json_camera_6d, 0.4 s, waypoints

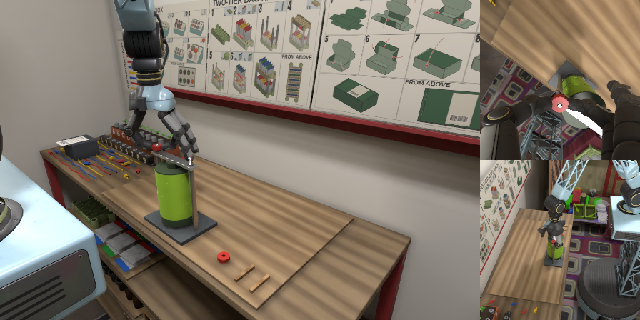R -224 -30 829, 1 92 38, 99 3 -12, 21, tips 0 -24 158, 30 95 176, 0 21 160, -30 95 176. Base. Camera 1275, -2 -93 -38
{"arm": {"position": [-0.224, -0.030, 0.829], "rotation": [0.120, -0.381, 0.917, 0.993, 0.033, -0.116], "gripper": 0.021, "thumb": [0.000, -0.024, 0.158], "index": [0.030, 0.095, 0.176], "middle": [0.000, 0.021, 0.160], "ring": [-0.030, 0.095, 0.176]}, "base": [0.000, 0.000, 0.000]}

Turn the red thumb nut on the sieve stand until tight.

{"arm": {"position": [-0.225, -0.030, 0.828], "rotation": [0.069, -0.378, 0.923, 0.997, 0.009, -0.071], "gripper": 0.020, "thumb": [0.000, -0.025, 0.158], "index": [0.030, 0.094, 0.177], "middle": [0.000, 0.021, 0.160], "ring": [-0.030, 0.095, 0.176]}, "base": [0.000, 0.000, 0.000]}
